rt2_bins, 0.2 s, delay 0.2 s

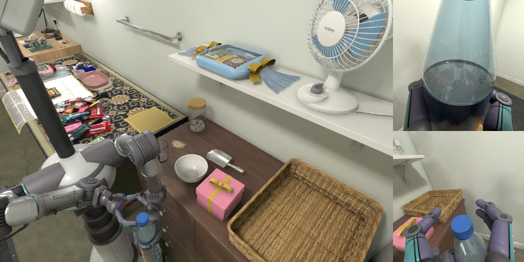R 325 68 266, 91 42 -7, 41 -90 -14, 48, tips 0 -30 96, 8 29 97, -8 29 97. L 340 53 143, 69 -73 0, -73 -69 0, 37, tips 0 25 94, 8 -23 96, -8 -23 96. Camera 665 -44 807, -56 54 -63, 69 72 0

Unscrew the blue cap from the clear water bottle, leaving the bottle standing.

0 139 133 117 128 128 128 109 128 128 128 128 128 128 128 128 128 128 128 128 128 128 128 188 128 128 128 128 128 128 128 128 128
